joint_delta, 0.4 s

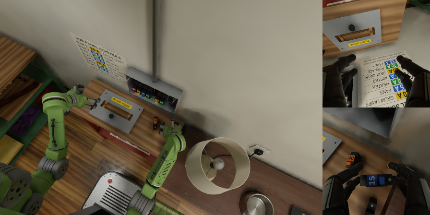R joints 4 -8 49 71 48 -98 89, 614 -155 952, 49 28 -82, 49 -87 0, 54, tips 18 -35 147, 18 35 147, -18 44 147, -18 -44 147. L joints 11 -25 72 94 50 -134 -63, 513 281 1116, 56 11 -82, 14 97 22, 91, tips 18 53 146, 18 -53 147, -18 -53 147, -18 54 147. Torso joints 763. Base. Camera 296 -211 1972, 36 14 -92, 45 -89 4

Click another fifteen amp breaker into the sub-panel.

R501501531504521451533501t500500500i500501500m500479497r500522497 L500500500500500500500501t500500500i500500500m500501500r500499500 B500500500
